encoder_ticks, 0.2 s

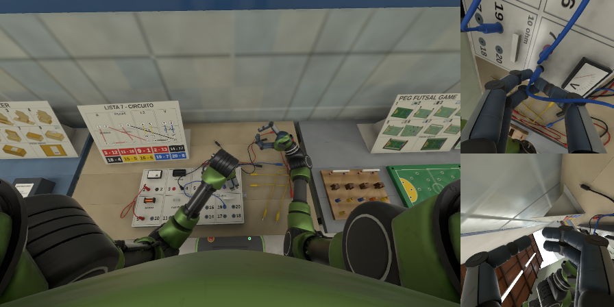R joints 14 -3 85 131 -69 101, 541 -118 179, 40 91 0, -46 20 -86, 15, tips 0 -17 130, 12 15 131, -12 16 131. L joints -38 -6 120 -14 -93 -125, 348 -15 72, -24 -23 -94, 92 25 -30, 0, tips 0 4 142, 12 -15 148, -12 -1 143. Torso joints 637. Base. Head 0 62. Camera 95 0 825, 47 0 -88, 0 -100 0
2212,2009,3020,3537,1267,3200,15,0,-17,130,12,15,131,-12,16,131,1613,1975,3408,1891,990,620,0,0,4,142,12,-15,148,-12,-1,143,637,0,0,2048,2048,2753

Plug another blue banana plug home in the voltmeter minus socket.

2212,2010,3020,3536,1268,3201,15,0,-17,130,12,15,131,-12,16,131,1614,1972,3400,1891,1000,622,0,0,-15,131,12,13,136,-12,10,137,636,0,0,2048,2047,2753
